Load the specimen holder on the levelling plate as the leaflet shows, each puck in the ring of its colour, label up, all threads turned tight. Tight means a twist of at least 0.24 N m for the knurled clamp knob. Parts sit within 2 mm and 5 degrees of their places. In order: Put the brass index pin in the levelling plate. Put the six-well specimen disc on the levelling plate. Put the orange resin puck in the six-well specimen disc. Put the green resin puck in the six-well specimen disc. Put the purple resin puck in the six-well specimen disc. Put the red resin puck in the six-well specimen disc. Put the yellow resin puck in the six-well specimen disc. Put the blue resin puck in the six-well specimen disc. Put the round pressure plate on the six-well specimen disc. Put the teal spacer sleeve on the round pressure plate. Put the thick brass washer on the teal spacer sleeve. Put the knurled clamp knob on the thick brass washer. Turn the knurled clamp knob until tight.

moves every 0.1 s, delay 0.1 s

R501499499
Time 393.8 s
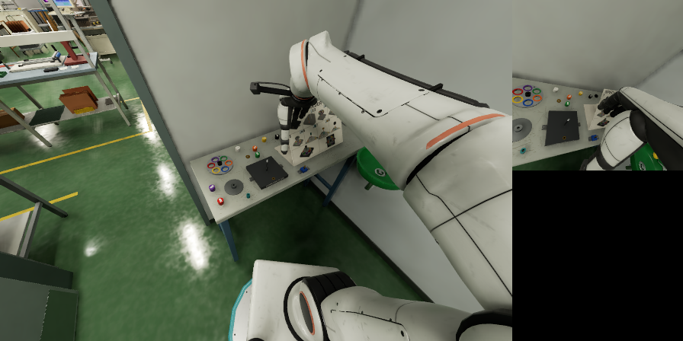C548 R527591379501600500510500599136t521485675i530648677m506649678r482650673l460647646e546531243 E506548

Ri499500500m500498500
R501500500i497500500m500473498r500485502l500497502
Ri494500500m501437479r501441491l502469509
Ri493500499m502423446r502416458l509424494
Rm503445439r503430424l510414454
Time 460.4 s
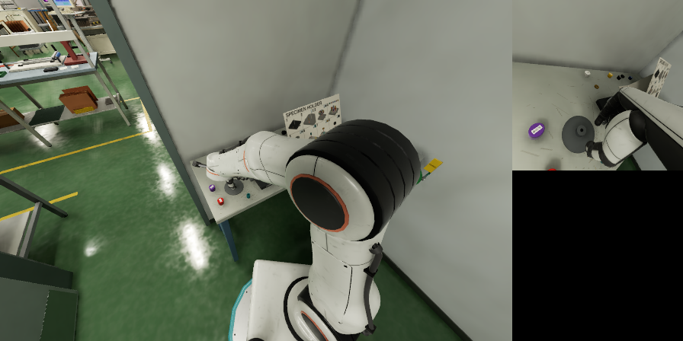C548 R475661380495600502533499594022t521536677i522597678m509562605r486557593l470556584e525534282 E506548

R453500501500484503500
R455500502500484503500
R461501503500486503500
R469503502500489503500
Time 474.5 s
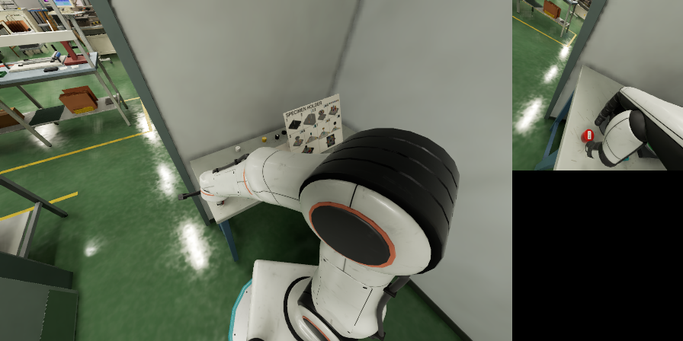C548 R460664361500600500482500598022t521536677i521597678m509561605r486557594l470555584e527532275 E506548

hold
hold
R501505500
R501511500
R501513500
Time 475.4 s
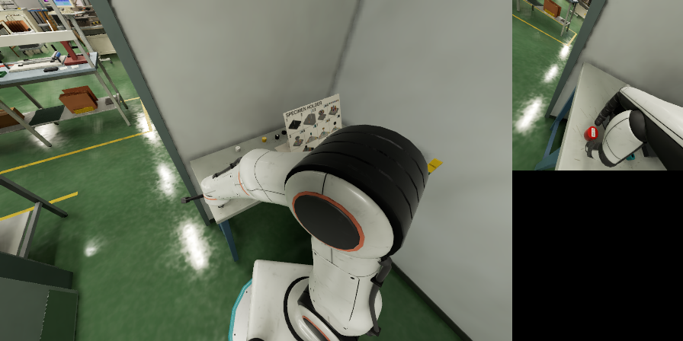C548 R460671361500600500482500598022t521536677i521597678m509561605r486557594l470555584e524533278 E506548

hold
hold
hold
Rt500505500i500496500
hold
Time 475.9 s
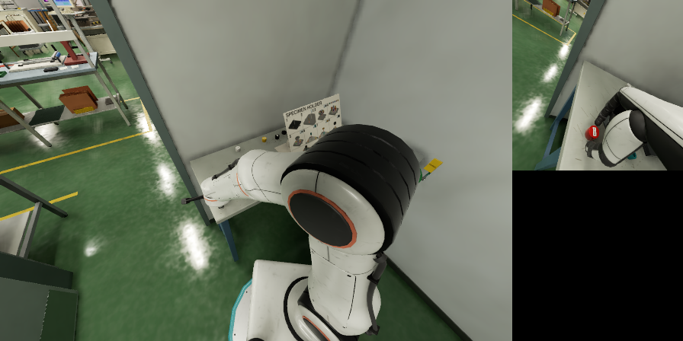C548 R460672361500600500483500598022t521536677i521597678m509561605r486557594l470555584e523534279 E506548

Rt500505500i500495500
Rt500505500i500495500
Rt500504500i500495500
Rt500504500i500495500
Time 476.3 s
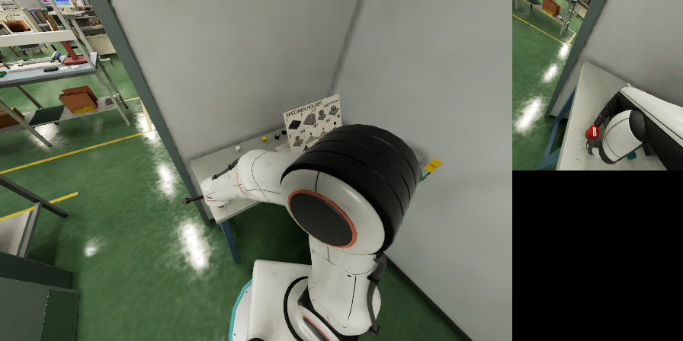C548 R460672361500600500483500598014t521542677i522592678m509561605r486557594l470555584e523534279 E506548

Rt500501499i500498499
Rt501505498i501495498m500500498r500500498l500501498
Rt501509497i501492497m500499495r500500496l501500496
Rr500500496l501501496
Rm500500495r500500496l501501496
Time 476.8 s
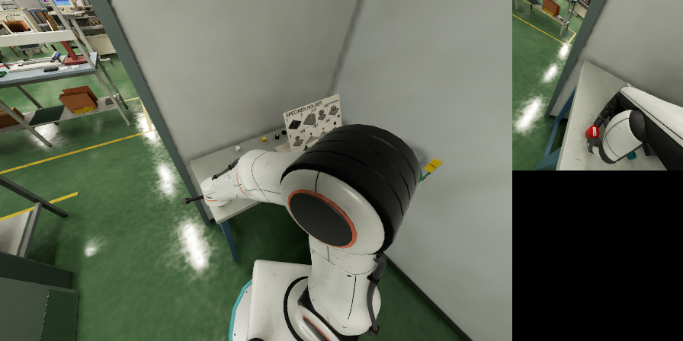C548 R460672361500600500483500598010t521544676i522590677m509561602r486557591l470556582e523534278 E506548

Rm500500495r500500496l501501496
Ri501492498r500500496
Rm500500496r500501496l500501497
Rt501509498m500500496r499501496l500501497
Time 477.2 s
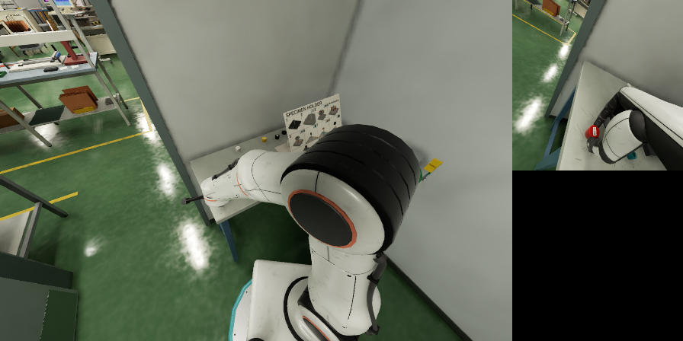C548 R460672361500600500483500598010t521544676i522590677m509561597r487557586l471557577e523534279 E506548

R501494500m500500496r499501496l500501497
R501485500m500500496r499501497l500501497
R501472500
R502460499m500502498r500502498l500501498
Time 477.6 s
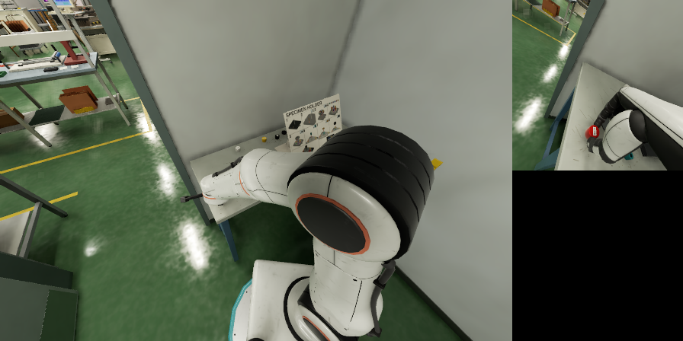C548 R461667361500600500483500599010t521544676i522590677m509561592r486558582l469558574e525533277 E506548

R508454500500498500500
R518454503500496500500m500502498r500502499
R529463506500494500500r499502499
R538477507499492500500
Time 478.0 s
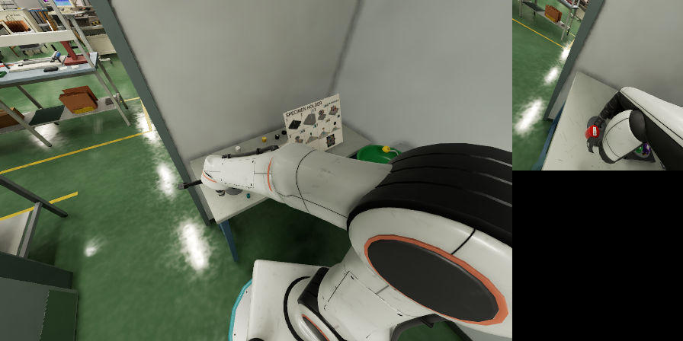C548 R466648362499600501479499598011t521544676i522590677m509564589r486560580l469559572e536530267 E506548

R541488508499491500500
R538495508500492500500
R534498507500493499500
R532500506500494499500
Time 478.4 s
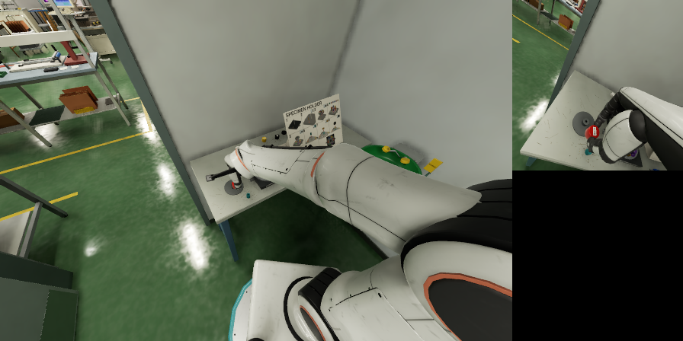C548 R482644366499600500467500594011t521544676i522590677m509564589r485561580l469559572e544529258 E506548

R530499507500494499500
R530500507500494499500
R529500508500494500500
R529499511500493500500
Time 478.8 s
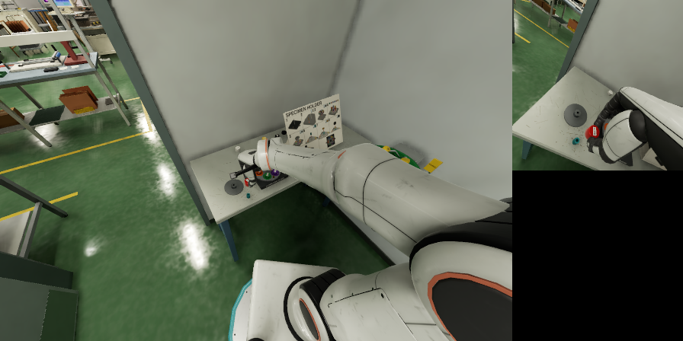C548 R495644369500600500458500591011t521544676i522590677m509564589r485561580l469559572e544529256 E506548

R529499516501492499500
R528500519501492499500
R529500525500491500500
R529499535500490500500
